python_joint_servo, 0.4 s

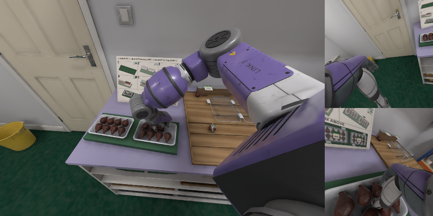R joints -51 144 50 107 77 -88 166, 464 -243 822, 2 5 -100, -5 -100 -5, 26, tips 15 19 125, 15 75 126, 6 44 65, -10 42 57. L joints 31 67 54 115 79 -112 7, 349 471 1112, 0 0 -100, -100 0 0, 96, tips 15 12 123, 21 -106 124, 4 -106 125, -13 -107 122. Torso joints 398. Base. Head -34 42. Camera 166 -47 1283, 61 -42 -68, -56 -83 0
right.servo_j([-0.893, 2.519, 0.873, 1.863, 1.349, -1.528, 2.892])
right.gripper.move(0.026)
right.move_thumb(0.015, 0.019, 0.125)
right.move_index(0.015, 0.075, 0.126)
right.move_middle(0.006, 0.044, 0.065)
right.move_ring(-0.010, 0.042, 0.057)
left.servo_j([0.539, 1.170, 0.944, 2.014, 1.384, -1.962, 0.120])
left.gripper.move(0.096)
left.move_thumb(0.015, 0.012, 0.123)
left.move_index(0.021, -0.106, 0.124)
left.move_middle(0.004, -0.106, 0.125)
left.move_ring(-0.013, -0.107, 0.122)
torso.move(0.398)
base.move(0.000, 0.000, 0.000)
head.move(-0.600, 0.741)

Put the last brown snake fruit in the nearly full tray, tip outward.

right.servo_j([-0.849, 2.503, 0.881, 1.888, 1.376, -1.553, 2.876])
right.move_thumb(0.015, 0.018, 0.124)
right.move_middle(0.006, 0.044, 0.074)
right.move_ring(-0.010, 0.040, 0.065)
head.move(-0.598, 0.741)
